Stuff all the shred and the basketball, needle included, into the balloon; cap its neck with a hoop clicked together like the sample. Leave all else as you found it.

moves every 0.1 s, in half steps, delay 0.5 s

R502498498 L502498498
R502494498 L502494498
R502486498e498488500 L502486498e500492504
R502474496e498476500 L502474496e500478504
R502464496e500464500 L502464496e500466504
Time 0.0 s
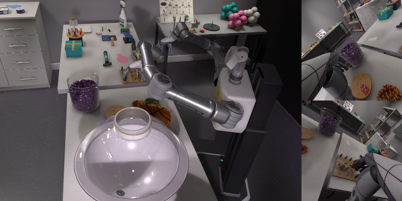C538 R539738696500600500401500513104t509490633i525612635m507613635r489613631e639730711 L489733604500600500599500487104t509510633i525388635m506387635r489387631e522684513

R502454496e498456500 L502454496e500462504
R502444498e496450502 L502444498e502456504
R502448498e496452500 L502450498e502458504
R502454498e498456500 L502456498e500462504
R502454498e498456500 L502456498e500460504
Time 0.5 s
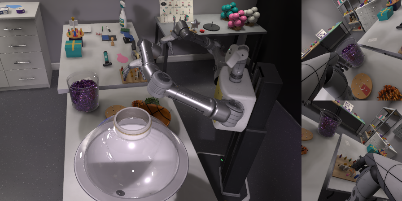C538 R539733696500600500401500513104t509490633i525612635m507613635r489613631e639726711 L489729604500600500599500487104t509510633i525388635m506387635r489387631e522679513

R502456498e500456500 L502456498e500460504
R502456498e500456500 L502456496e500460504
R502454496e498456500 L502456496e500462504
R502456496e498458500 L500456496e500462504
R502456498e498458500 L502456498e500462504
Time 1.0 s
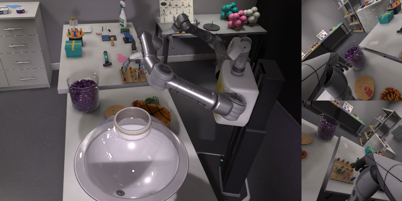C538 R539720696500600500401500513104t509490633i525612635m507613635r489613631e639714711 L489716604500600500599500487104t509510633i525388635m506387635r489387631e523667513

R502454498e498456500 L502456498e500460504
R502454498e498456500 L502456498e500460504
R502456496e500456500 L502456496e500460504
R502456496e498456500 L502456496e500460504
R502456496e498456500 L502456496e500460504
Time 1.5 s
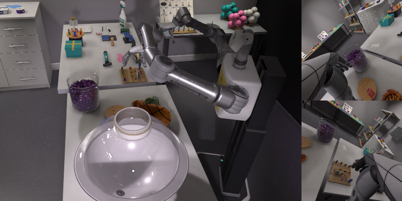C538 R539709696500600500401500513104t509490633i525612635m507613635r489613631e639703711 L489705604500600500599500487104t509510633i525388635m506387635r489387631e523656513

R502456498e498458500 L502456498e499462506
R502456498e498458500 L502456498e499462506
R502460498e500460500 L502460498e500464504
R502468496e502464500 L502468496e498468504
R504478496e502476500 L502480496e498478504
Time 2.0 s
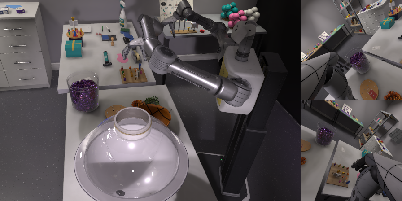C538 R539698696500600500401500513104t509490633i525612635m507613635r489613631e639691711 L489694604500600500599500487104t509510633i525388635m506387635r489387631e523645513

hold
R502496498 L502496498
hold
hold
hold
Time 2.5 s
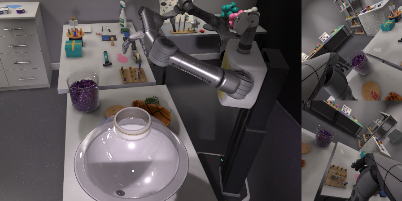C538 R539689696500600500401500513104t509490633i525612635m507613635r489613631e640682711 L489685604500600500599500487104t509510633i525388635m506387635r489387631e522635513

B500500501
B502498507
B505495517
B509491530
B513488541
B516485552
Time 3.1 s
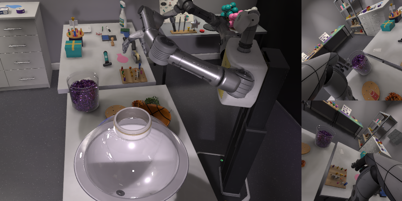C538 R539689696500600500401500513104t509490633i525612635m507613635r489613631e639682711 L489685604500600500599500487104t509510633i525388635m506387635r489387631e522635512

B519483561
B522480569
B524479574
B524478578
B525478581
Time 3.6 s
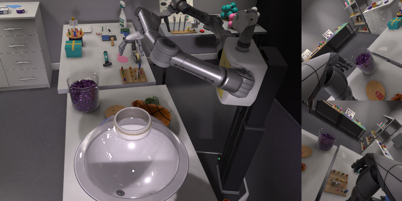C538 R522689690500600500400500503104t509490633i525612635m507613635r489613631e616682715 L481685593500600500600500497104t509510633i525388635m507387635r489387631e523635504

B526478581
B525478579
B523479575
B522481569
B520483562
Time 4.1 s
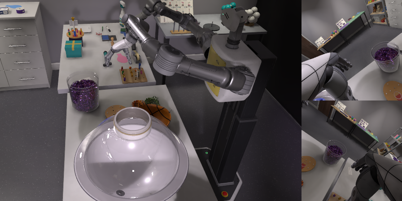C538 R479689665500600500403500477104t509490633i525612635m507613635r489613631e562682714 L465685561500600500597500523104t509510633i525388635m506387635r489387631e530635486

B516485553
B512487542
B509491530
B506495519
hold
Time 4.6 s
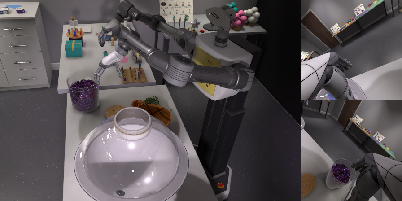C538 R444689629500600500412500452104t509490633i525612635m507613635r489613631e512682698 L458685525500600500588500548104t509510633i525388635m506387635r489387631e540635470

hold
hold
hold
hold
hold
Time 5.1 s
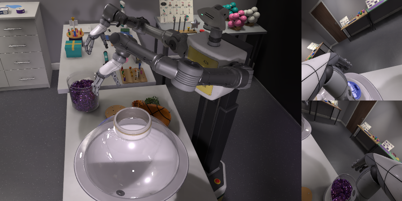C538 R432689610500600500419500442104t509490633i525612635m507613635r489613631e494682689 L458685508500600500581500558104t509510633i525388635m506387635r489387631e545635465

hold
hold
R479530508502510496500t500501500m500499500r500499500
R452566518505518492500t501504501i500496501m500496500r500496500
R440582523505522490500t501507501i500493501m500492500r500493500
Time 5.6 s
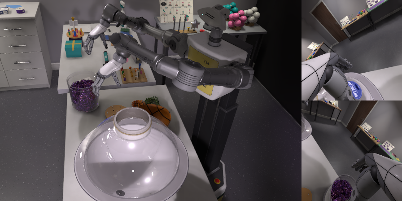C538 R432689610500600500419500442104t509490633i525612635m507613635r489613631e495682689 L458685508500600500581500558104t509510633i525388635m506387635r489387631e545635465

R440582523505522490500t501509500i500490500m500490500r500490500
R442580523505524490500t502510500i500490499m500489500r500489500
R442580523505524492500t502510500i500491499m500489500r500489500
R442580521505524492500t502510500i500491500m500489500r500489500
R442580521505522492500t501505500m500495500r500495500
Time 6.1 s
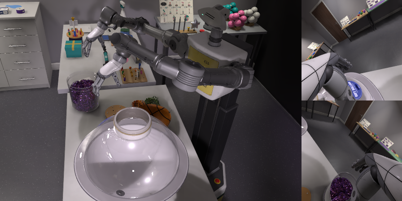C538 R425698612505600502414505449101t509493634i525610636m507610635r489611631e494682689 L458685508500600500581500558104t509510633i525388635m506387635r489387631e545635465

R446572519505520494500t501504500i500494500m500495500r500495500
R454562518504518496500t501504500i500496500m500496500r500496500
R469544511504514496500i500497500
R483526507502508498500t500508500i500495500
R494510503t500501500i500499500
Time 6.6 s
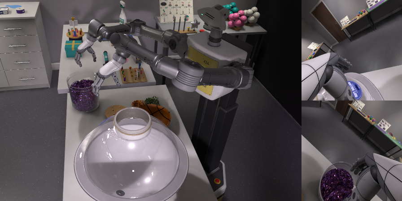C538 R410720618516599504407516468069t512508634i525594635m506593635r489594631e488686683 L458685508500600500581500558104t509510633i525388635m506387635r489387631e545635465

hold
hold
hold
hold
hold
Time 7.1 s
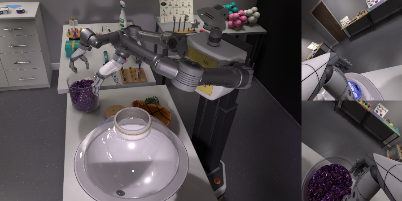C538 R400733622521598504405522480057t513515634i525587635m506589635r489589631e485692678 L458685508500600500581500558104t509510633i525388635m506387635r489387631e545635465

R504496498
R506494499
hold
hold
hold
R507502489498514498500t499497500i500504500m500503500r500504500 L538478481498500502500
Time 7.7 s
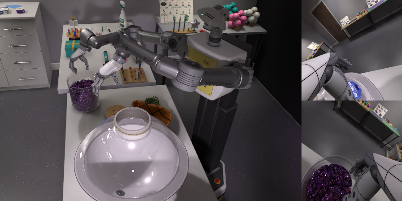C538 R400733622521598504404521480059t512513634i525588635m506589635r489589631e485692678 L458685508500600500581500558104t509510633i525388635m506387635r489387631e545635465

R512508477495530494500t499493500i500507500m500507500r500507500 L572458462497500506500
R517508469493536491500t498491500i500510500m500510500r500510500 L589448449497500506500
R517510469493534491500i500507500 L591452448496500504500
R514512473493534491500 L587456447496500504500
R512514473493534491500m500501500r500501500 L585458447496500504500
R512514473493534491500 L583462441496500504500
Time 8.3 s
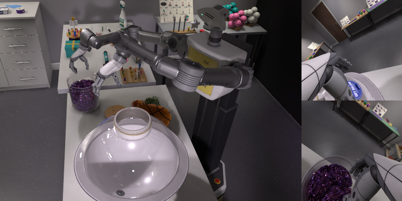C538 R400734620522598502404522486062t512512634i525590635m506590635r489591631e484693677 L462682506499600499581501558104t509510633i525388635m506387635r489387631e551632459

R515518471493534491500 L584464435496500504500
R516532475493530491500 L584470431495500506500
R514550477495524494500 L582474429495498506500
R509570487496514496500 L581478427496498504500
R504584496 L577482424496500504500
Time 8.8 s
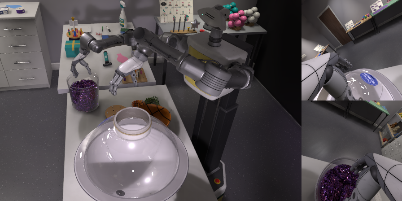C538 R404737612528595487406530515079t511504634i525599635m506599635r489599631e481699672 L484671492493600495581508558104t509510633i525388635m507387635r489387631e572626445

R502588500500502500500 L573488420494500505500
R502586500 L569492416494500505500
R504582500 L568496413495500506500
R504578500 L566500411495500506500
R502560500 L562504411495500506500
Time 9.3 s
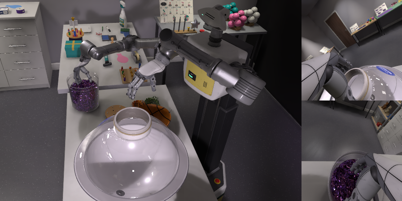C538 R406750606530592476413537532079t511503634i525599635m506599635r489599631e482709668 L504664474487599491580515558104t509510633i525388635m506387635r489387631e598626433

R502538500 L556508410495498506500
R502520500 L554514410495498508500
L552516410495500508500
Rm500502500 L552516410495500506500
L550516410495500506500
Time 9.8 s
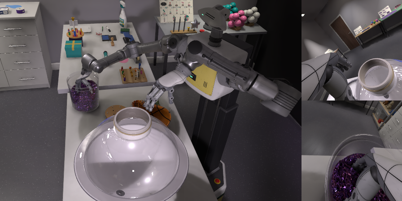C538 R406772606530592476413537533079t511503634i525599635m506598635r489599631e485718665 L521663451481597487579523557104t509510633i525388635m506387635r489387631e628633428

L550516408493500507500
L548516410493498507500
L545516418495498508500
L540514429495500506500
Rt500501500 L529508448498500504500
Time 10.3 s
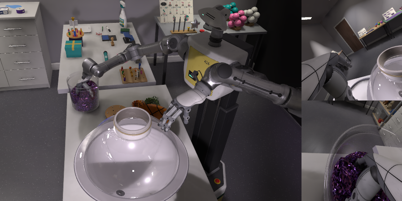C538 R407775606529592476413536533079t511503634i525598635m506598635r489599631e486720665 L534667427476596483578530556104t509510633i525388635m506387635r489387631e652638431

L519504469498500504500
Rr499501499 L507500489
hold
hold
L502498502
